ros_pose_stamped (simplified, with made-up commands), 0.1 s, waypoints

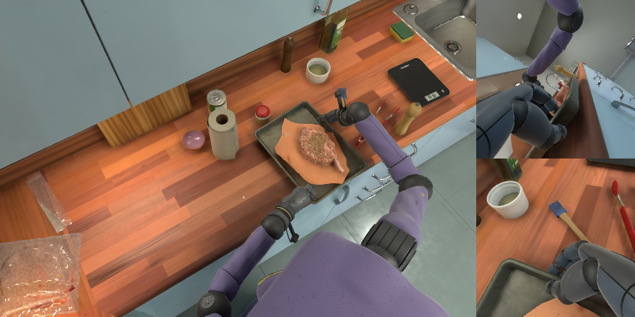R 455 -632 39, 65 38 -65, -17 -77 -62, 6, tips 17 34 105, 26 55 104, 7 55 104. L 329 -358 34, 19 -62 -76, 18 78 -60, 5, tips 17 -29 105, 26 -49 107, 7 -49 107. Camera 194 123 1199, 30 -33 -89, -76 -65 -1
right_pose: {position: {x: 0.4547, y: -0.6320, z: 0.0390}, orientation: {x: -0.888, y: 0.193, z: -0.307, w: 0.282}}
right_gripper: {position: 0.0056}
right_thumb: {thumb_x: 0.0169, thumb_y: 0.0339, thumb_z: 0.1048}
right_index: {index_x: 0.0263, index_y: 0.0552, index_z: 0.1039}
right_middle: {middle_x: 0.0072, middle_y: 0.0552, middle_z: 0.1039}
left_pose: {position: {x: 0.3295, y: -0.3580, z: 0.0336}, orientation: {x: 0.054, y: 0.936, z: -0.326, w: 0.123}}
left_gripper: {position: 0.0046}
left_thumb: {thumb_x: 0.0166, thumb_y: -0.0291, thumb_z: 0.1052}
left_index: {index_x: 0.0263, index_y: -0.0493, index_z: 0.1068}
left_middle: {middle_x: 0.0072, middle_y: -0.0494, middle_z: 0.1068}

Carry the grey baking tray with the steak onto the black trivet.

right_pose: {position: {x: 0.4541, y: -0.6391, z: 0.0540}, orientation: {x: -0.888, y: 0.194, z: -0.307, w: 0.282}}
right_gripper: {position: 0.0761}
right_thumb: {thumb_x: 0.0170, thumb_y: -0.0053, thumb_z: 0.1052}
right_index: {index_x: 0.0263, index_y: 0.0871, index_z: 0.1063}
right_middle: {middle_x: 0.0072, middle_y: 0.0871, middle_z: 0.1063}
left_pose: {position: {x: 0.3300, y: -0.3510, z: 0.0436}, orientation: {x: 0.053, y: 0.936, z: -0.326, w: 0.121}}
left_gripper: {position: 0.0682}
left_thumb: {thumb_x: 0.0166, thumb_y: 0.0051, thumb_z: 0.1054}
left_index: {index_x: 0.0263, index_y: -0.0845, index_z: 0.1063}
left_middle: {middle_x: 0.0072, middle_y: -0.0840, middle_z: 0.1063}
